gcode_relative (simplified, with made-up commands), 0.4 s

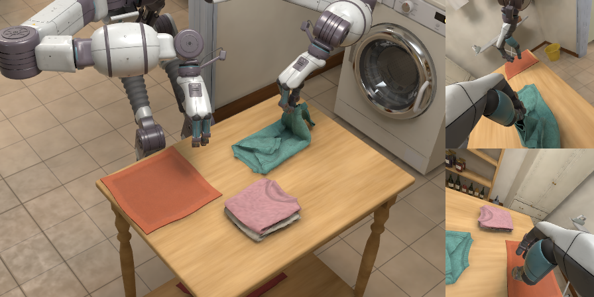R 693 -159 926, 0 -1 -100, 95 -31 1, 30, tips 21 33 154, 30 83 155, 6 84 155. L 691 141 937, -2 4 -100, -22 97 5, 0, tips 18 -54 152, 30 -60 154, 6 -69 153. Base. Camera 1913 -742 2073, -66 36 -66, 45 89 3

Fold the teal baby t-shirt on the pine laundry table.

T2 G91 G1 X8.8 Y-33.5 Z-6.0 A4.4 B1.0 C0.5 S0.0
